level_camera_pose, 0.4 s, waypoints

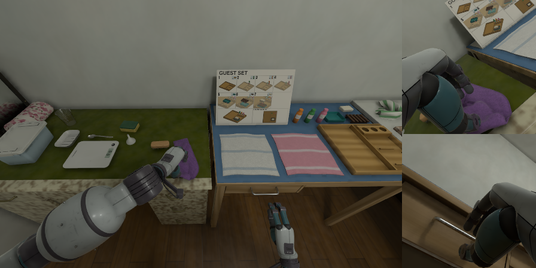R 311 737 250, -1 24 97, 0 -97 24, 26, tips 21 35 153, 30 81 154, 5 81 154. L -86 583 376, 11 95 31, -24 33 -91, 42, tips 21 -27 153, 30 -89 155, 6 -89 154. Base. Head 0 46. Camera 1394, 0 72 70, 100 0 0
R578684312499524597500403524026t500500500i500500500m500500500 L478646344511595531476533409042t500500500i500500500m500500500 B500500500 E500500

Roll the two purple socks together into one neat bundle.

Rt500501500i500501500m500501501 L464639354500600508501508400042t500501500
